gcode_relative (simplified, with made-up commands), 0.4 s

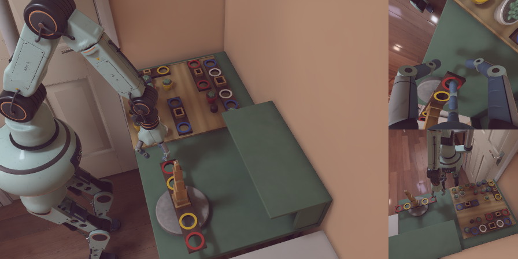R 386 -108 100, 3 -3 -100, 98 19 3, 56, tips 0 -36 146, 31 18 146, -31 18 147. Base. Camera 473 -900 1130, 4 65 -76, 99 -11 -4

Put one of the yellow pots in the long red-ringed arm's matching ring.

G91 G1 X-29.2 Y80.4 Z-7.1 A0.8 B1.0 C0.8 S55.8
